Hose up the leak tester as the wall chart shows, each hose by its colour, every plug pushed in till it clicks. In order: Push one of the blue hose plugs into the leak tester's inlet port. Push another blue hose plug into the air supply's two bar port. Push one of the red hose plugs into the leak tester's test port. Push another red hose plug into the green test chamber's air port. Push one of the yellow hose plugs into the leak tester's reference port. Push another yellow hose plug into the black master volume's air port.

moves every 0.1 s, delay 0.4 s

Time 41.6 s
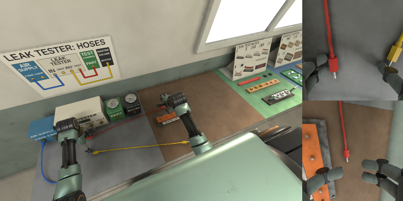C552 R524662367486585551467447579028t500477629i512522631m488522631e563630266 L405684307500600500541500409090t500554646i512447646m488446647e434629233

L497487509
L496488517
L495491520
L495492521
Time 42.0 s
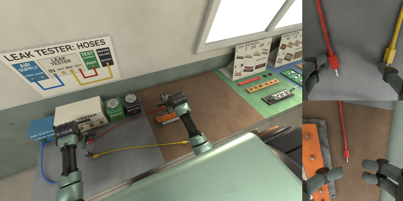C552 R524662367486585551467447579028t500477629i512522631m488522631e563630266 L407682304500600500541500409090t500554646i512447646m488447647e436629230

L497495512
hold
L500499499
hold
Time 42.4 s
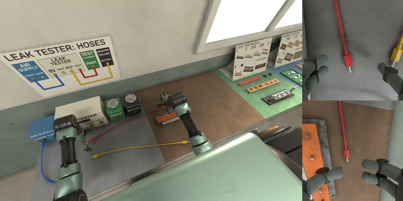C552 R524662367486585551467447579028t500477629i512522631m488522631e563630266 L405678311500600500541500409090t500554646i512447646m488447647e434628236

R500500500 L501499499500499500500t500496500i500505501m500503500
R500505503496500499500 L501500500500498500500t500488496i500513495m500511497
R499511507492499497500 L501501500500496500500i500513494m500511496
R498515511488498496500 L501500499500495500500t500492496i500513488m500513491
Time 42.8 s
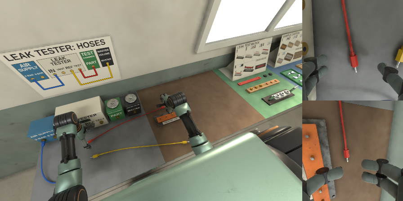C552 R524662367486585551467447579028t500477629i512522631m488522631e563630266 L405677313500600500541500409090t500554646i512447646m488447647e433627239

R497517512485498496500 L501499499500494500500t500494494i500512488m500513486
R497518512484499495500 L501499499500493500500t500489490i500511491m500512488
R497518512484499495500 L501500499500493500500t500488489i500510495m500510493
R498518511483498495500 L501502499501493500500i500509499m500510498
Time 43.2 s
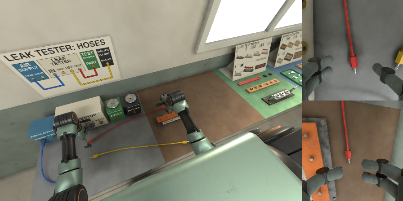C552 R523665369488589544465455582028t500477629i512522631m488522631e561630270 L405678313500600500545500411067t500543642i512460641m488458644e433627240

R498518510483498495500 L501505499501493500500t500496496i500505499m500506499
R498519507485499495500 L501509499500493500500t500497499i500504500m500505500
R499519504488499496500 L500513499500494500500t500495500
R500518501493499498500 L500514499t500495500i500501500m500501500
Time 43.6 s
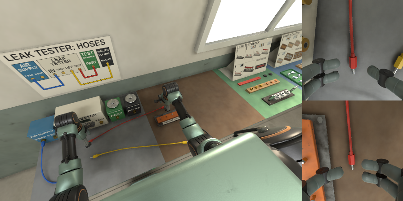C552 R522675375495598518460481590028t500477629i512522631m488522631e552625289 L405678313500600500554500416038t500530630i512475631m488474631e434627239

R500515499 L500513498t500491497i500505498m500505498
R500511498500500500500 L501511498t500499500i500501500m500501500
R501507499 L501509499t500495498i500505498m500506498
R500503500 Lt500501502i500498501m500498501
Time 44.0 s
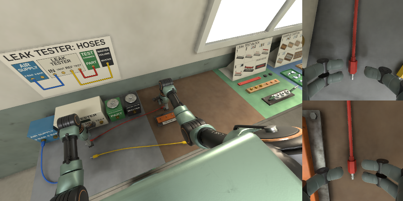C552 R522684376500600500458500591028t500477629i512522631m488522631e547618300 L405683313500600500561500421029t500525629i512479631m488478631e434627238

Lm500498501
R500499499 L500499499
hold
hold
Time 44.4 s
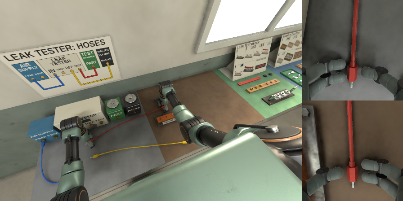C552 R522687377500600500458500591028t500477629i512522631m488522631e546618301 L406687313500600500561500421021t500520628i512482629m488482630e434627239

hold
hold
R501499499
hold
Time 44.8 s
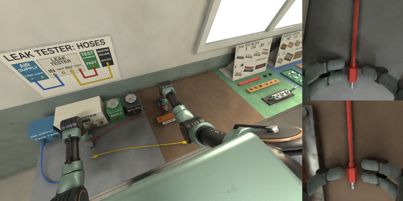C552 R522687376500600500458500591028t500477629i512522631m488522631e546618301 L406687313500600500561500421025t500522630i512479630m488479631e434627238

hold
L500499499
hold
Rt500506500i500495500m500495500 Lt500494500i500505500m500505500
hold
Ri500495500m500495500 Li500505500m500505500
Rt500503500i500495500m500495500 Lt500497500i500505500m500505500
Ri500495500m500495500 Lt500498500i500505500m500505500
Rt500502500i500495500m500495500 Lt500497500i500505500m500505500
Rt500503500i500495500m500495500 Lt500502500i500505500m500500499
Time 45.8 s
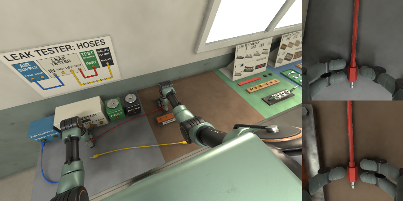C552 R522688376500600500458500591021t500481629i512519631m488519631e546618301 L405687313500600500561500421018t500518630i512482631m488482631e434627238

Rt500499500i500495500m500499499 Li500505500m500499499
Rt500502498i500498498m500497498 Lt500497498i500502499m500504498
Rt500503498i500499498 Lt500495498
Rt500505498i500498499m500497499 Lt500495498
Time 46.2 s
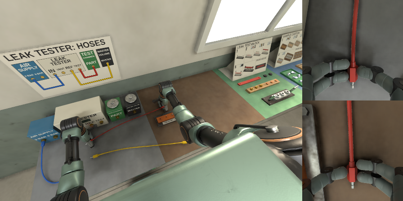C552 R522687376500600500458500591012t500483630i512513631m488513631e546618301 L405687313500600500561500421010t500515630i512488631m488487631e434627238

Li500501499
Li500502499
R500494499t500503499 L500495499m500503499
R500485498i500497499 L500486499
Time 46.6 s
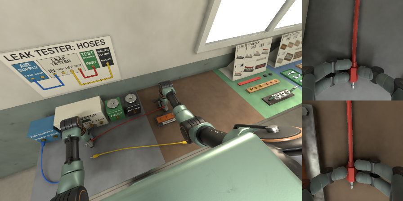C552 R522687376500600500458500591011t500484629i512512630m488512630e546618301 L405687313500600500561500421009t500515630i512490631m488488630e434627238

R501473495502500501500 L499473498502501501500m500504499
R501460490505499503500t500504498i500496498m500496499 L499460496506505502500t500496498i500503499m500504498
R502454483508499506500 L499454492509508503500t500495498m500505498
R502455477510499508500t500505497i500495497m500495498 L498455490512510503500t500494497i500503498
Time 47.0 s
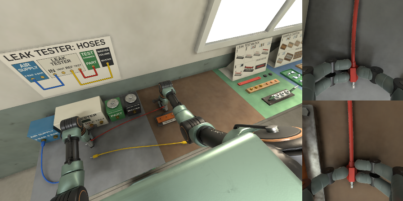C552 R522686376500600500458500591010t500485629i512512631m488512631e546618300 L406686313500600500561500421009t500515629i512490630m488488630e434627238

R502461474511498509500 L497461490514511504500i500504498m500506497
R502467473512498509500t500507497i500494497m500495498 L496468490514512504500t500493497m500507497
R501472471512498509500 L496472490514513504500t500493496
R501477470511498509500t500508496i500493496m500494497 L496477489515513504500
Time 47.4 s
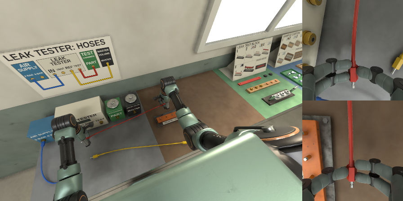C552 R522670372494599509458489590009t500485629i512511631m488511631e554624290 L405670311497599510554510416008t500514630i512490630m488488631e434629231

R501481471511498509500 L496481489514511504500t500492495i500505497m500508495
R501487474509499508500 L497487490512509503500
R501492482506499505500t500509495i500491495m500493497 L498492493508507502500t500491495i500506497m500509495
R501497492503499503500 L499496497504504501500
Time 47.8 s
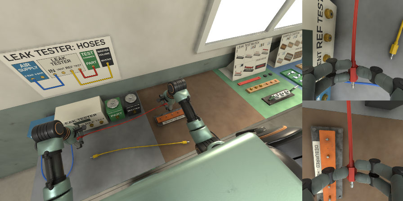C552 R522658362483596524458471586009t500485630i512511631m488511631e563628279 L403658309495596529540528413008t500514630i512490630m488488631e430630221

R500499499501500501500t500510494i500491494m500492496 Lt500490494i500507496m500510494
hold
Lt500489493m500511494
Rt500511493i500490493m500491495
